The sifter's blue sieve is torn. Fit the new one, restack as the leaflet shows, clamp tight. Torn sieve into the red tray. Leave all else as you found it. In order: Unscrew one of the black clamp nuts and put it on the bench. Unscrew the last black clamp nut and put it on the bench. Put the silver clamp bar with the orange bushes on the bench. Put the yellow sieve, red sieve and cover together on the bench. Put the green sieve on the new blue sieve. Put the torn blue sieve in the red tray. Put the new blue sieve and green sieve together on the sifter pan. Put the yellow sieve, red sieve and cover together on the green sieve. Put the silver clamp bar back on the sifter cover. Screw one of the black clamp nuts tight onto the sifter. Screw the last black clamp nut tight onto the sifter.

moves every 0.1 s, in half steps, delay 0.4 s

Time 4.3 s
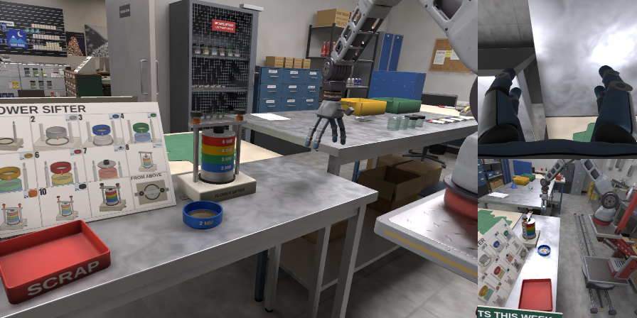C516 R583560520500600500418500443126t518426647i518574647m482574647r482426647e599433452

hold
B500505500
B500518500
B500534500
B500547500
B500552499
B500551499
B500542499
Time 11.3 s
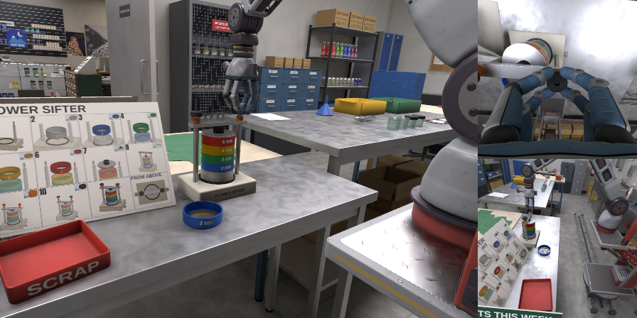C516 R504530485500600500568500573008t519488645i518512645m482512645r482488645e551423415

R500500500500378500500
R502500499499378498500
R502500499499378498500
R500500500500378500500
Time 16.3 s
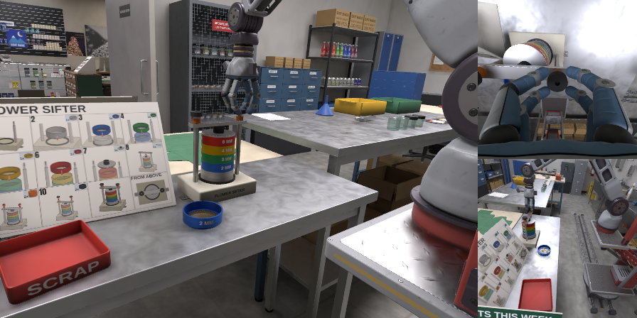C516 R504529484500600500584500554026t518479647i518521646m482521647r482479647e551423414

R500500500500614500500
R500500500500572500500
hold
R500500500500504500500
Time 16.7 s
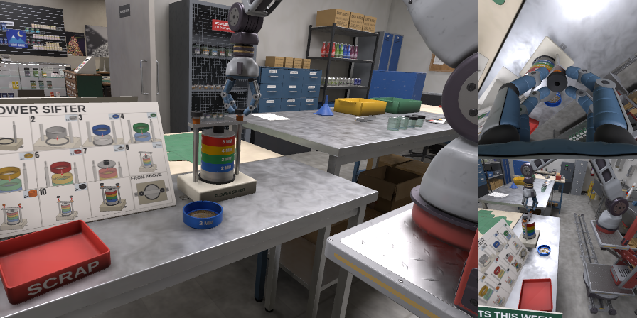C516 R504529484500600500598500479026t518479647i518521646m482521647r482479647e551423415

hold
hold
Rt500502500i500499500m500498500r500502500
Rt500505500i500495500m500495500r500505500
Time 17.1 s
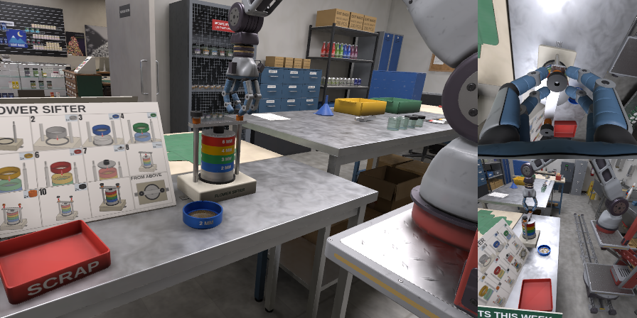C516 R504529484500600500573500431026t518479647i518521646m482521647r482479647e551423414

Rt500505500r500505500
R500500500500490500500t500505500i500495500m500495500r500505500
R500500500500450500500t500505500i500495500m500495500r500505500
R500500500500406500500t500501500i500495500m500495500
R500500500500384500500t500503498i500496498m500495498r500506497
R500500500500378500500t500506497i500491496m500490496r500512495
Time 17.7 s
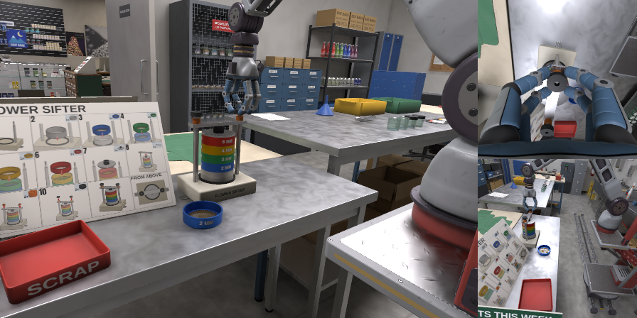C516 R504529484500600500572500431019t518483647i518518646m482518647r482483647e551423414

R500500500500378500500t500511495i500486493m500485493r500517492
R499498498500378500500
R499498498500378500500i500488495
R500498500500378500500i500488495r500514494
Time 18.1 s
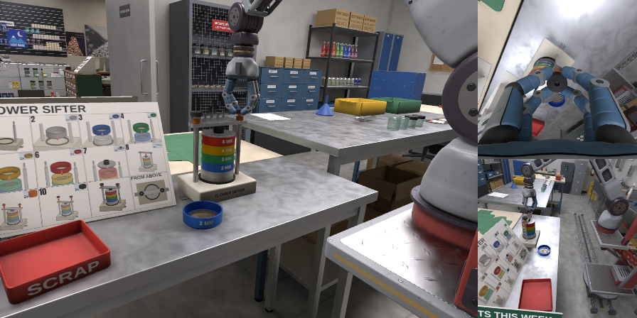C516 R504529485500600500598500481012t519486647i518514647m482514647r482485647e551423415

R502498499500378500500
R502496499500378500500
R500496500500378500500
R500498500500378500500
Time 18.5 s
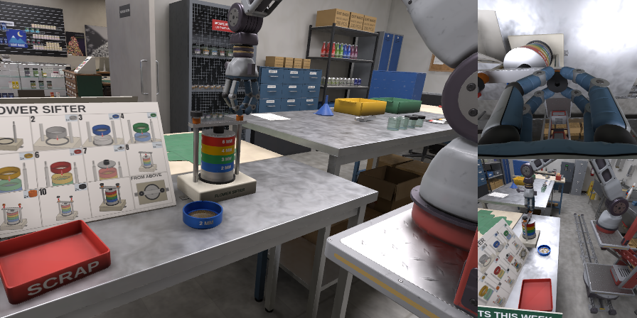C516 R504530484500600500583500556008t519488645i518512645m482513646r482487646e551423415

R502498499500378500500
R502496499500378500500
R500498500500378500500
R500498500500378500500
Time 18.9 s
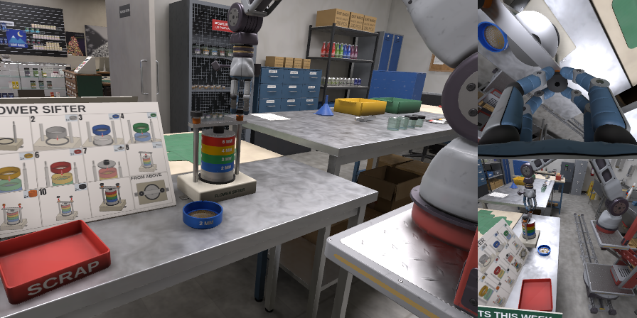C516 R504530485500600500496500600008t519489645i518512645m482513646r482487646e551423414

R500496500500378500500
R502498499500378500500
R502498499499378498500
R500496500499378498500
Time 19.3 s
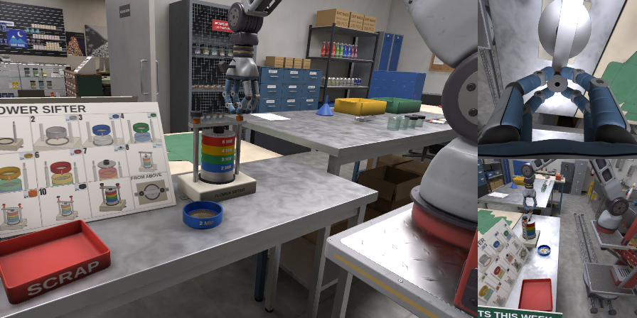C516 R504530484500600500420500559008t519489645i518512645m482513646r482487646e551423414

R500498500500378500500
R500498500500378500500
R500496500500378500500
R500498500500378500500
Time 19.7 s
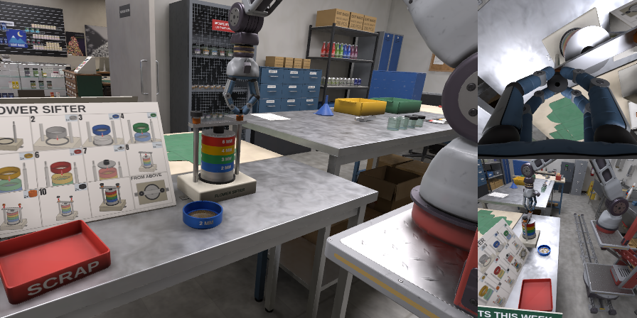C516 R504529484500600500403500474008t519489645i518512645m482513646r482488646e551423414

R500498500500378500500
R500496500500386500500
R500498500500428500500
R500498500502472499500
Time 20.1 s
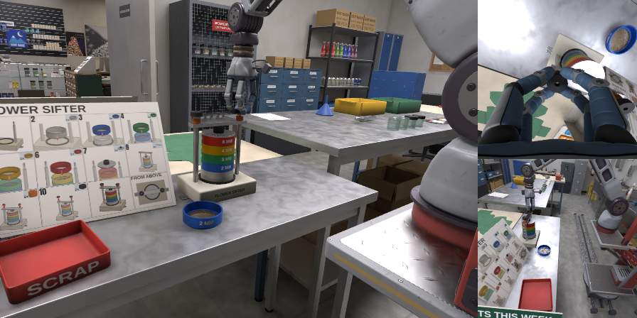C516 R504529484500600500460500408008t519489645i518512645m482513646r482487646e551423414

Rt499506498i500490496m500489495r500512495
R500498500500500500500t499504498i500493497m500492496r500509496
hold
Rt499501499i500496499m500495498r500505498
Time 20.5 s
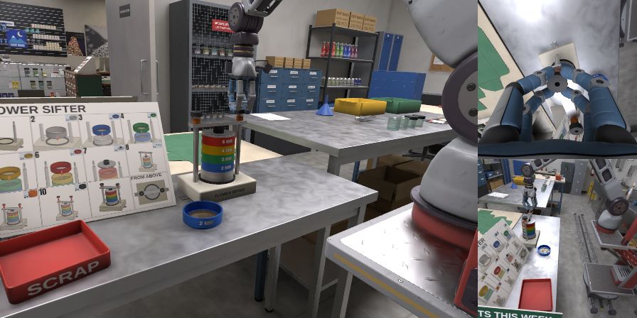C516 R504529484500600500530500405008t519489645i518512645m482513646r482487646e551423415

Rt499495500i500503500m500502500r500498500
R500498500500502500500t499492501i500508501m500507501r500493501
Rt499492501i500508501m500508501r500492501
Ri500507501m500507501r500493501
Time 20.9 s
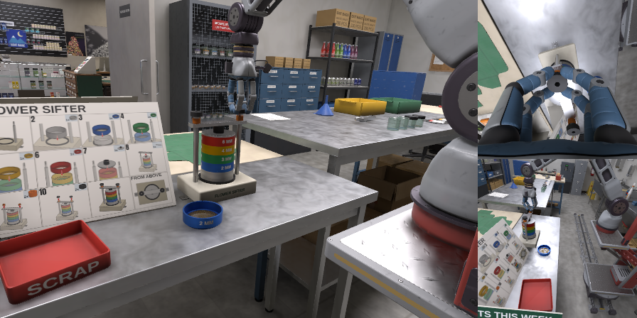C516 R504529485500600500535500406009t519488645i518513645m482513646r482487646e551423414

R502500499500508500500i500503500m500503500r500497500
R502500499500550500500i500501500
R500500500500594500500
R500500500500616500500
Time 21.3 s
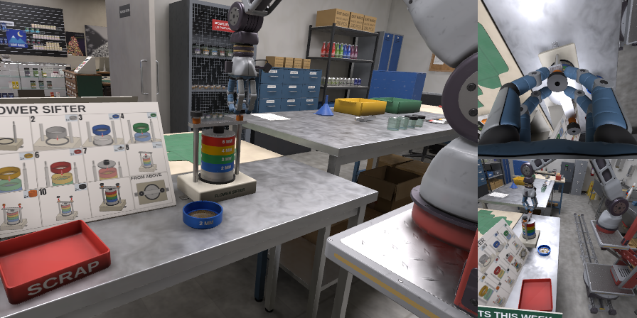C516 R504529485500600500534500406024t518480646i518519646m482520646r482481647e551423414

R500500500500622500500
R500500500500622500500
R500500500500622500500
R500500500500622500500
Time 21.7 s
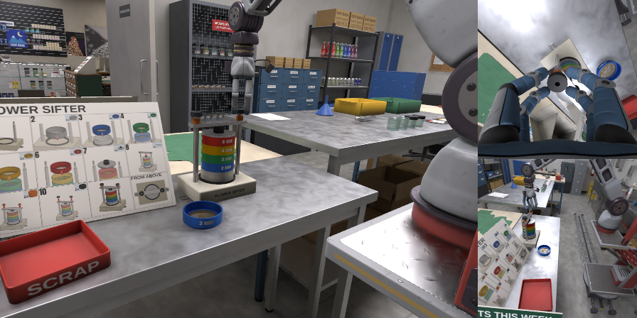C516 R504529485500600500489500401027t518479646i518521646m482521646r482479647e551423414

R500500500500622500500
R500500500500622500500
R500500500500622500500
R500500500501622502500
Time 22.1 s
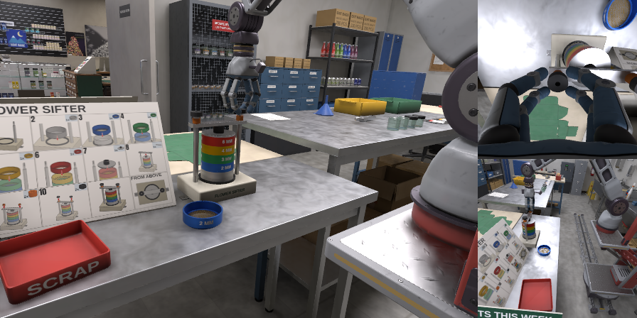C516 R504529485500600500415500447027t518479646i518521646m482521646r482479647e551423414

R500500500501622502500
R500500500500620500500
R500502500500620500500
R499500498500622500500
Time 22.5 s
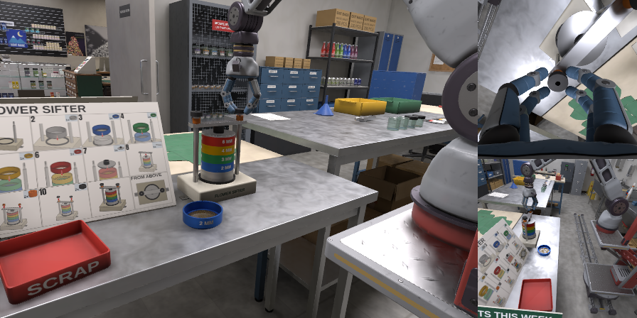C516 R504529485500600500403500522027t518479646i518521646m482521646r482479647e551423414

R500498500500622500500
R500500500500622500500
R500500500501622502500
R500500500501622502500
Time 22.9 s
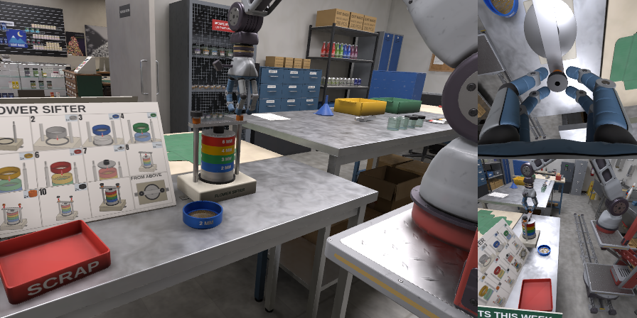C516 R504529484500600500466500594027t518479646i518521646m482521646r482479647e551423414

R500500500500622500500
R500502500500622500500
R500500500500622500500
R500500500500620500500
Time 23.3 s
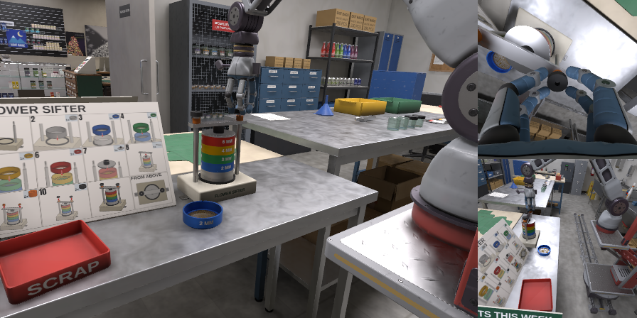C516 R504529484500600500553500585027t518479646i518521646m482521646r482479647e551423414

R500500500500620500500
R500500500500622500500
R500500500500614500500
R500500500500572500500
